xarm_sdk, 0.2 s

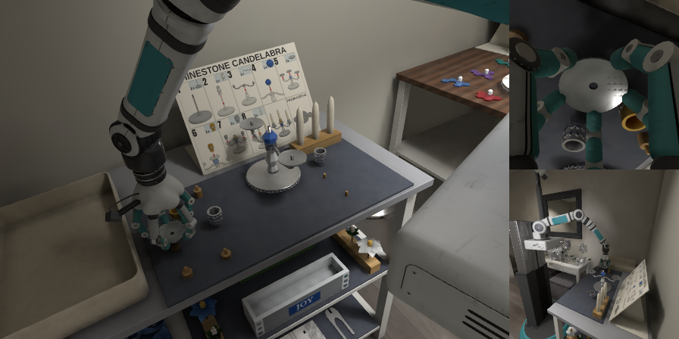R 642 228 900, 0 0 -100, 66 -75 0, 62, tips 0 -39 146, 36 -12 146, 23 31 146, -23 32 146, -38 -12 146. Base. Camera 85 414 1437, 63 -50 -59, -68 -73 -10
arm.set_servo_cartesian([642.3, 227.7, 900.4, 179.8, -0.2, 41.2])
arm.set_gripper_position(333)
arm.move_thumb(0.0, -39.3, 146.1)
arm.move_index(36.0, -11.7, 146.4)
arm.move_middle(23.1, 30.9, 146.4)
arm.move_ring(-22.9, 31.5, 146.4)
arm.move_little(-37.6, -12.1, 146.4)
base.move(0.0, 0.0, 0.0)

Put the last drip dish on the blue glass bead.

arm.set_servo_cartesian([642.4, 199.5, 939.1, 179.8, -0.1, 34.7])
arm.set_gripper_position(254)
arm.move_thumb(0.0, -30.8, 143.6)
arm.move_index(25.3, -8.3, 143.1)
arm.move_middle(15.5, 21.1, 142.9)
arm.move_ring(-15.1, 22.5, 142.9)
arm.move_little(-25.4, -8.4, 142.8)
base.move(-0.1, -0.2, 0.0)
